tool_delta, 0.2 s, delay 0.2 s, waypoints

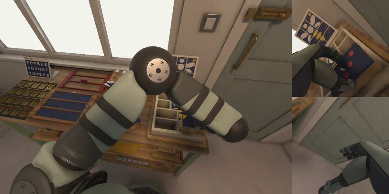R 484 369 105, 0 100 0, 44 0 90, 81, tips 13 -10 103, 18 89 104, 3 90 105, -11 90 102. L 223 492 283, -4 100 4, -17 4 -98, 49, tips 13 -8 104, 20 -70 106, 5 -70 105, -8 -36 47. Base. Head 26 49. Camera 631, 0 75 66, 100 0 0

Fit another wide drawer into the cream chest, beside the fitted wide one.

R500500500500500500500 L496498510496504500485t501484498i500509499m500510498r500500500 B500500500
